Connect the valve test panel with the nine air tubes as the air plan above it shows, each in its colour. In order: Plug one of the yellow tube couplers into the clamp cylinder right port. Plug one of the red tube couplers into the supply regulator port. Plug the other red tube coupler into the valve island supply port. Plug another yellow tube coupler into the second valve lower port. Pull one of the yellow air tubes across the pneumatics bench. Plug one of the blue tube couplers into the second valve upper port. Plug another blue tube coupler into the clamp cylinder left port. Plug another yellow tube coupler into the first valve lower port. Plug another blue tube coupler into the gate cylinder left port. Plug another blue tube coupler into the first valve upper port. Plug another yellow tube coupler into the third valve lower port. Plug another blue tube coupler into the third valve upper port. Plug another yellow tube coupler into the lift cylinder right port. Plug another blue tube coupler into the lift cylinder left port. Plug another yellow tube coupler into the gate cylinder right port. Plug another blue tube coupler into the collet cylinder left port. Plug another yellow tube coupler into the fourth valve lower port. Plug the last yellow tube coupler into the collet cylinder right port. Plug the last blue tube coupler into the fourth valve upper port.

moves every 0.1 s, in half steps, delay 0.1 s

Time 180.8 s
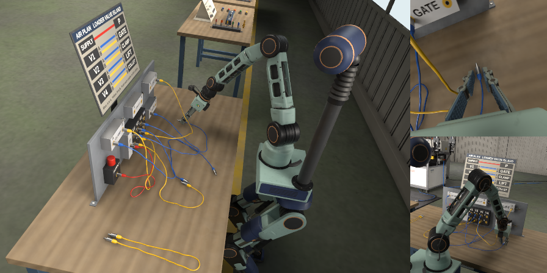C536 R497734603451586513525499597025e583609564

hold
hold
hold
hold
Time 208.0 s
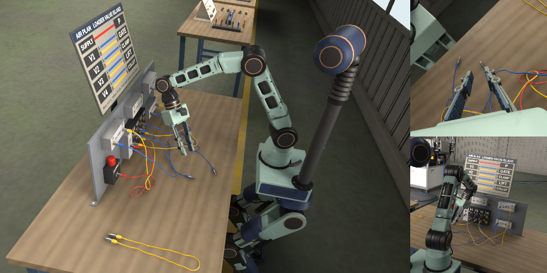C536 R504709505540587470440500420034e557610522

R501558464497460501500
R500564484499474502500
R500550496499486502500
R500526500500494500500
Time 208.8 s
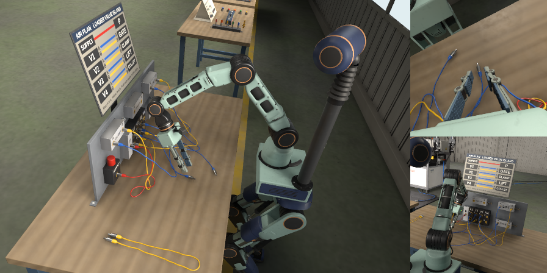C536 R504724499547586481464499407034e546618517

R515542492
R508536498501502503500
R503530499
R500522500500500500500
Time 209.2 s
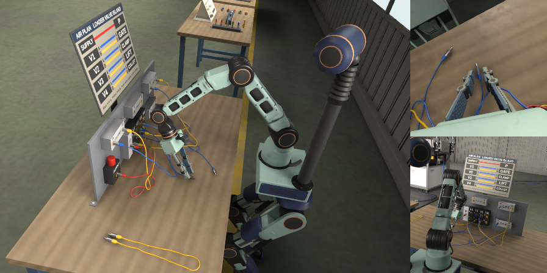C536 R507733498546587481463499407025e545619516

R500512500
hold
R500504500500500500475
hold
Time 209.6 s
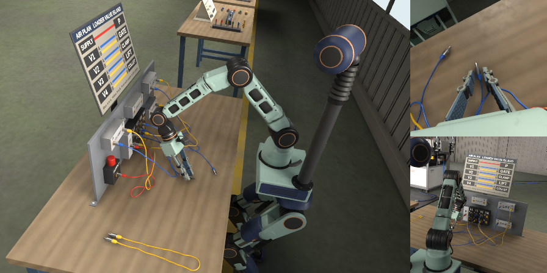C536 R507734498546587481463499407025e544620516

hold
R499502497499500502500
hold
hold
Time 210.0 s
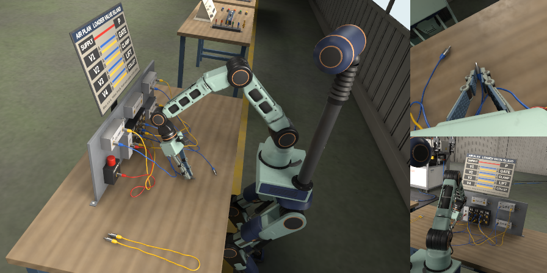C536 R507735498546587481463499407013e544620516

hold
hold
R501474498500504500500
R498446499500512500500
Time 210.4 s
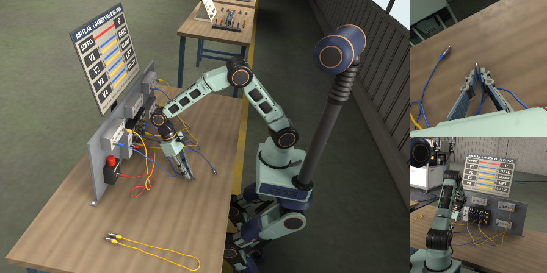C536 R507734498546587481463499407013e544620516

R499440502500526500500
R496448503500538500500
R493450505500550500500
R488446510500556500500
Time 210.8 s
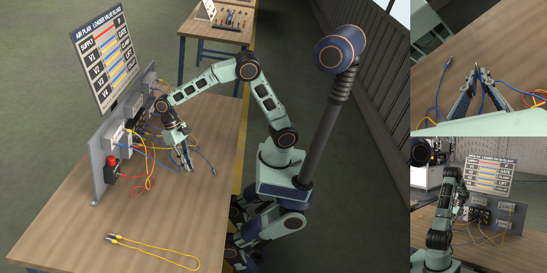C536 R506722498540587471443499418013e551614518

R484444512500558500500
R483446516500558500500
R481448515500558500500
R480448516500558500500
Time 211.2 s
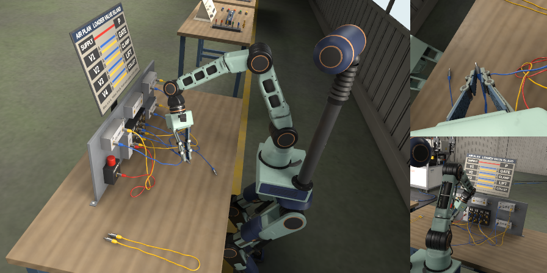C536 R503710501523587457413499450013e562607522

R480448516500558500500
R479448518500558500500
R478450520500556500500
R475450521500558500500
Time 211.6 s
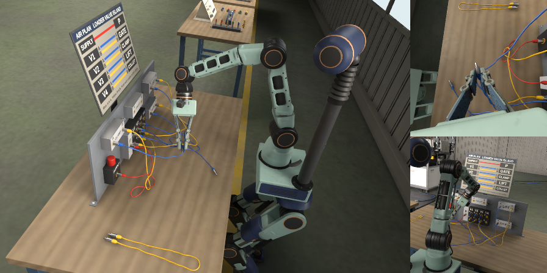C536 R498699505502587451400499492013e574602524

R476450519500558500500
R476450519500558500500
R477450522500558500500
R476450524500558500500
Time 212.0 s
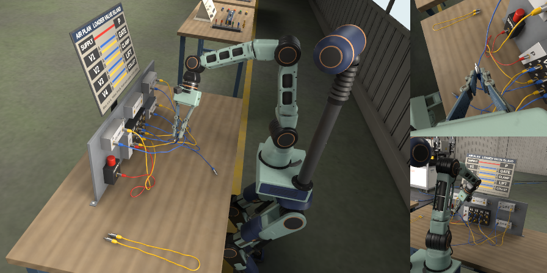C536 R493688509482587455407499536013e586598525

R474450523501558498500
R473452524501558498500
R471454525502558501500
R472458528502558501500
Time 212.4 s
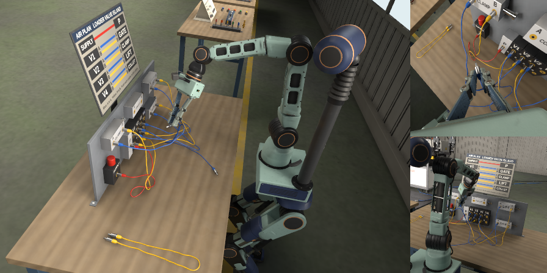C536 R487677515465588467430499572013e596597525

R468462530500560500500
R462468532500560500500
R458486532500560500500
R454502532500560500500
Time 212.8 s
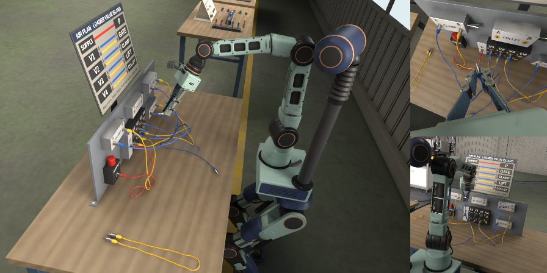C536 R480669521454588486468499595013e599596525

R453514525500556500500
R456520519502548501500
R454524514502538501500
R450528512500526500500
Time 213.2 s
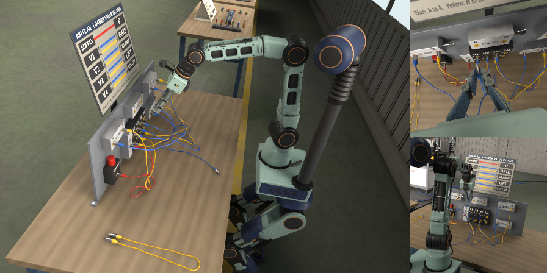C536 R470673526453588504506498600013e591597523

R451528510499514502500
R460524508e459512487
R478514504
R493504501
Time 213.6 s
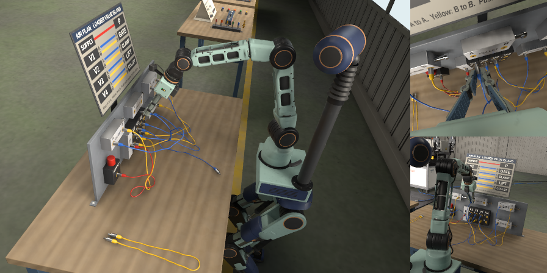C536 R460678528453588508515499599013e580600521

hold
hold
hold
R488500498
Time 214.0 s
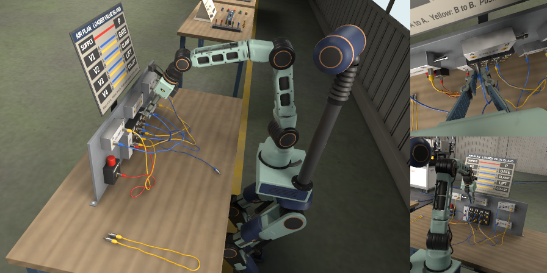C536 R460678528453588508515499599013e579600520

R477500497
R476502498
R484502500
R490500502
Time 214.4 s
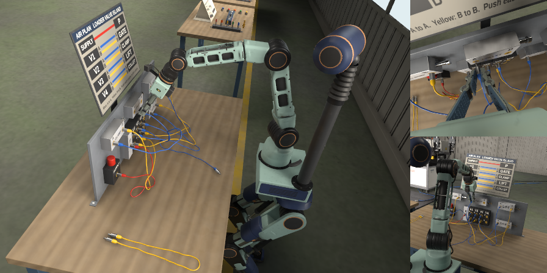C536 R455679528453588508515499599013e575601520

R490500502
R487498502
R486498501
hold
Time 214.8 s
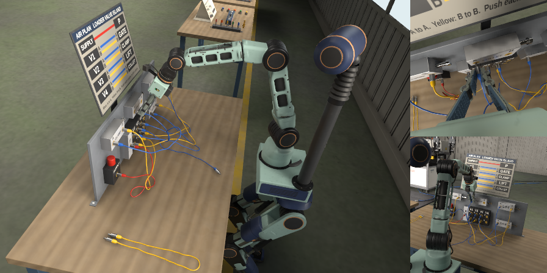C536 R455679528454589508515499599013e573602519

hold
R495500502
R503500499
R504500502
R503500504
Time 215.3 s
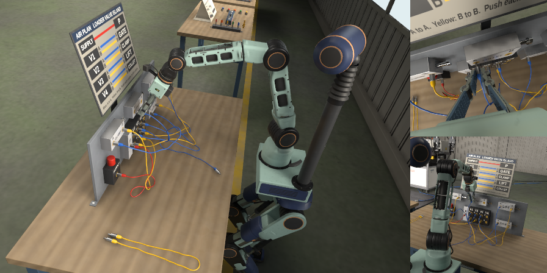C536 R455679528453588508515499599013e575602520

R498502504
R495500502
R493498501
R490498502
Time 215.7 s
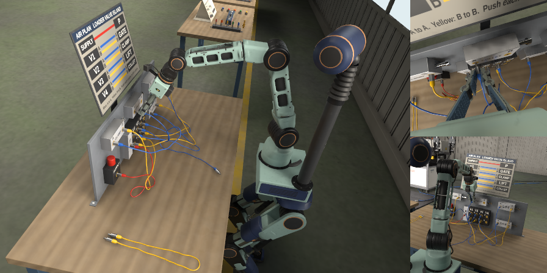C536 R455679528453588508515499599013e574602520

hold
hold
R497500501
R503500499
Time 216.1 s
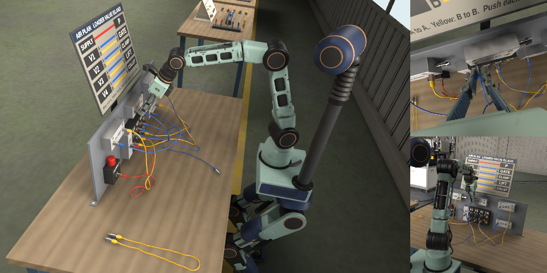C536 R455679528454588508515499599013e574602520

R504502497499500502500
R502504496
R496504498
R494502499
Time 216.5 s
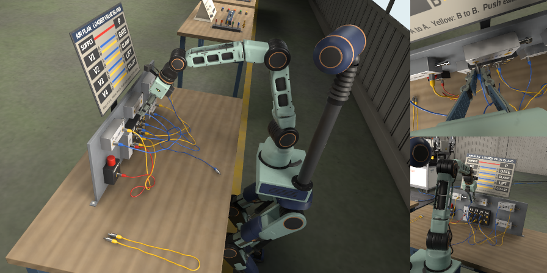C536 R455679528453588508515499599013e575601520

R493498501
R490496502
hold
hold
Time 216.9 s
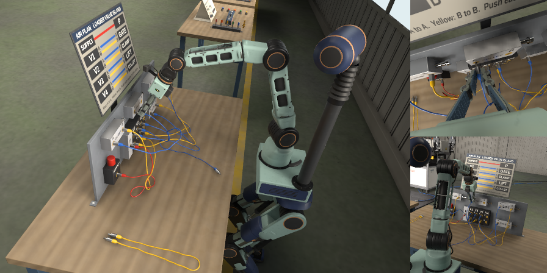C536 R455679528454589508515499599013e574602520

hold
R497498501
R503500499
R503494499
R503490499
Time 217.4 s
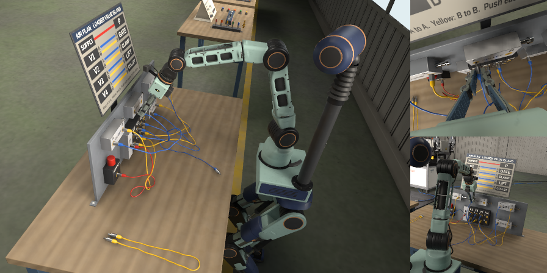C536 R455679528453588508515499599013e575602520

R497494501
R495500502
R492500502
R493496501
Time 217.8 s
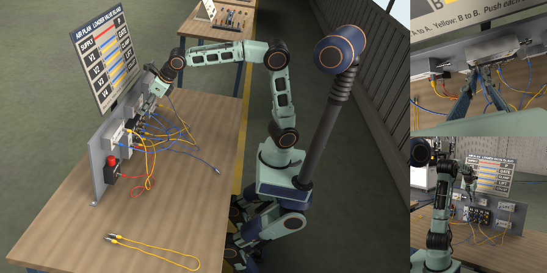C536 R455678528453588508515499599013e574602520

R494496499
hold
hold
hold
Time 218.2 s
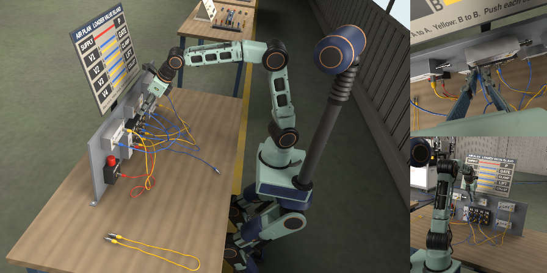C536 R454678528454588508516499599013e573602520

R486498501
R477500501
R474500502
R473498504
